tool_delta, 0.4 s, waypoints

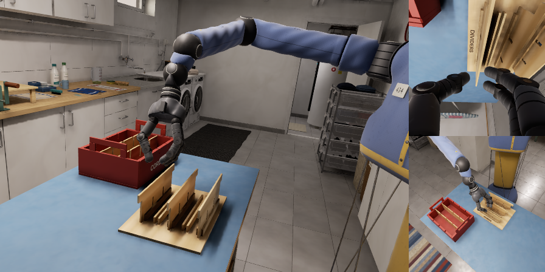R -103 314 799, -8 86 -51, 97 -4 -23, 26, tips 0 -25 176, 15 23 178, -15 23 178. Camera 1330, 3 29 96, 99 -10 0

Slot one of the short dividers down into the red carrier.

R498510526500495499501t500500500i500500500m500500500
